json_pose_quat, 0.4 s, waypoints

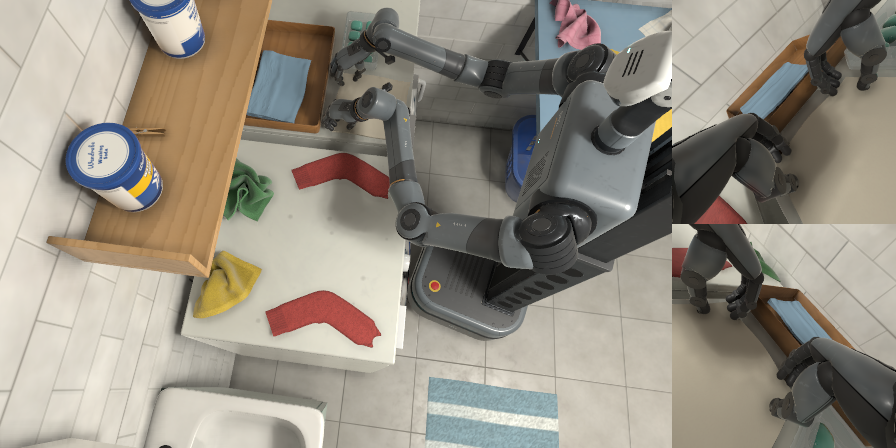R 687 -239 870, 1 0 -100, 82 57 1, 28, tips 17 25 123, 26 69 124, 6 69 124, -15 69 121. L 642 -82 871, 1 0 -100, -100 5 -1, 28, tips 17 -25 124, 26 -69 124, 6 -69 125, -15 -70 121. Base. Camera 363 627 2095, 13 -31 -94, -92 -39 0
{"right": {"position": [0.687, -0.239, 0.870], "rotation": [0.005, 0.465, 0.885, 0.004], "gripper": 0.028, "thumb": [0.017, 0.025, 0.123], "index": [0.026, 0.069, 0.124], "middle": [0.006, 0.069, 0.124], "ring": [-0.015, 0.069, 0.121]}, "left": {"position": [0.642, -0.082, 0.871], "rotation": [0.003, -0.688, 0.726, -0.003], "gripper": 0.028, "thumb": [0.017, -0.025, 0.124], "index": [0.026, -0.069, 0.124], "middle": [0.006, -0.069, 0.125], "ring": [-0.015, -0.070, 0.121]}, "base": [0.000, 0.000, 0.000]}

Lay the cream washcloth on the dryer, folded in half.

{"right": {"position": [0.687, -0.239, 0.868], "rotation": [0.004, 0.465, 0.885, 0.004], "gripper": 0.018, "thumb": [0.018, 0.036, 0.121], "index": [0.025, 0.065, 0.123], "middle": [0.006, 0.066, 0.124], "ring": [-0.015, 0.064, 0.121]}, "left": {"position": [0.642, -0.083, 0.868], "rotation": [0.003, -0.688, 0.726, -0.002], "gripper": 0.019, "thumb": [0.017, -0.033, 0.122], "index": [0.026, -0.065, 0.124], "middle": [0.006, -0.066, 0.124], "ring": [-0.014, -0.064, 0.121]}}
